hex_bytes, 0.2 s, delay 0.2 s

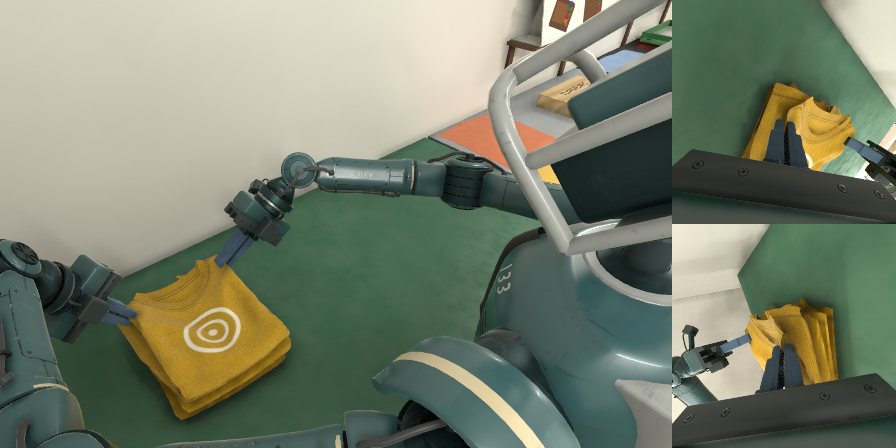R -205 544 594, -65 61 -45, 50 79 36, 4. L -343 553 477, 29 86 41, 51 -50 70, 3. Base. Camera 638, -1 62 79, 100 1 0

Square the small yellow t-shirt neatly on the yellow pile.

81E80080D800800800FD081D7FC7F97D880B7E7FE8800800800
